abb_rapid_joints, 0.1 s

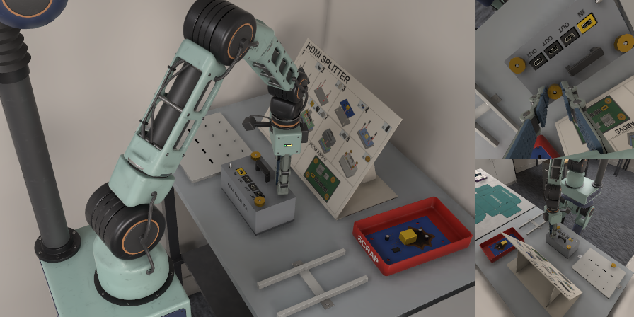R joints -11 32 15 109 -12 40 54, 457 183 960, 0 1 -100, 36 93 1, 25. Torso joints 420. Base. Camera -137 -770 1970, 34 69 -64, 89 -45 0
MoveAbsJ [-10.6,31.6,15.3,109.4,-11.8,40.2,53.9], vmax, fine, tool0;
g_MoveTo 24.8;
Set_torso [420.3];
Set_base [0.0,0.0,0.0];

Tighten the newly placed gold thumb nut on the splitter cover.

MoveAbsJ [-15.7,31.2,9.1,109.3,-7.1,39.7,79.6], vmax, fine, tool0;
g_MoveTo 18.6;
Set_base [-0.1,-0.1,0.0];
